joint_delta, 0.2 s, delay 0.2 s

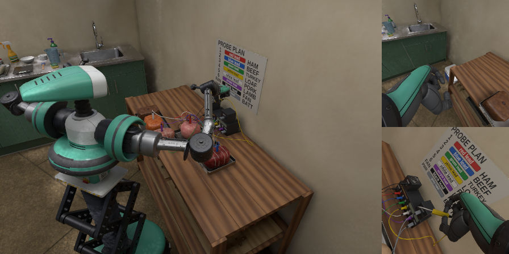R joints 77 82 -50 103 60 -64 26, 560 -458 292, 30 -19 -93, 94 -9 32, 1, tips 18 35 106, 21 56 108, 6 46 61, -10 44 55, -22 43 50. L joints 108 92 -85 116 76 -63 80, 512 373 273, 35 -47 -81, -77 -64 4, 12, tips 17 -28 107, 17 -66 107, 7 -44 74, -10 -40 66, -21 -39 59. Torso joints 267. Base. Camera -543 -738 905, 75 32 -57, 39 -92 0

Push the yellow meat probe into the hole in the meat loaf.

R567359436541355436472499t501511494i500489493m500500501r500500501l501500500 L501501501500502499499501t500501500i500500500m500500500r500500500l500500500 T499
